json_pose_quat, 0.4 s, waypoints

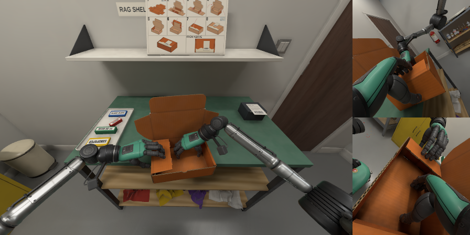R 450 -56 836, 4 1 -100, -7 100 1, 81, tips 15 -3 124, 21 93 125, 4 93 125, -12 95 122, -27 95 107. L 393 88 886, 13 -61 -78, -17 76 -62, 70, tips 15 -4 124, 21 -90 125, 4 -90 125, -13 -89 122, -27 -91 109. Base. Head 0 33. Camera 134 0 1322, 78 0 -63, 0 -100 0
{"right": {"position": [0.450, -0.056, 0.836], "rotation": [0.022, -0.033, 0.999, 0.007], "gripper": 0.081, "thumb": [0.015, -0.003, 0.124], "index": [0.021, 0.093, 0.125], "middle": [0.004, 0.093, 0.125], "ring": [-0.012, 0.095, 0.122], "little": [-0.027, 0.095, 0.107]}, "left": {"position": [0.393, 0.088, 0.886], "rotation": [0.034, -0.100, 0.939, -0.328], "gripper": 0.070, "thumb": [0.015, -0.004, 0.124], "index": [0.021, -0.090, 0.125], "middle": [0.004, -0.090, 0.125], "ring": [-0.013, -0.089, 0.122], "little": [-0.027, -0.091, 0.109]}, "base": [0.000, 0.000, 0.000], "head": [0.000, 0.574]}

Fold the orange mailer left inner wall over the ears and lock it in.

{"right": {"position": [0.450, -0.057, 0.820], "rotation": [0.017, -0.033, 0.999, 0.010], "gripper": 0.079, "thumb": [0.015, 0.000, 0.124], "index": [0.020, 0.093, 0.125], "middle": [0.004, 0.094, 0.125], "little": [-0.028, 0.096, 0.107]}, "left": {"position": [0.395, 0.087, 0.881], "rotation": [0.034, -0.100, 0.940, -0.324], "thumb": [0.015, -0.005, 0.124], "middle": [0.004, -0.089, 0.125], "ring": [-0.013, -0.090, 0.122], "little": [-0.028, -0.092, 0.109]}}
